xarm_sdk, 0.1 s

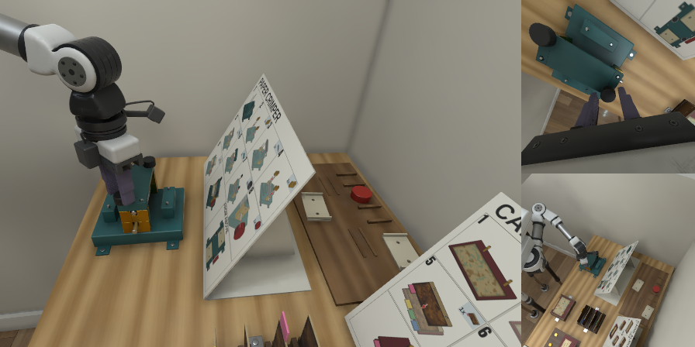R 474 178 126, 0 -1 -100, 49 -87 1, 36. Base. Camera 511 -305 480, 37 74 -57, 91 -40 7
arm.set_servo_cartesian([474.1, 178.4, 125.7, 179.7, 0.0, 29.7])
arm.set_gripper_position(276)
base.move(0.0, 0.0, 0.0)

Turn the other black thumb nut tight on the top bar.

arm.set_servo_cartesian([474.1, 178.3, 125.6, 179.7, 0.0, 31.7])
arm.set_gripper_position(106)
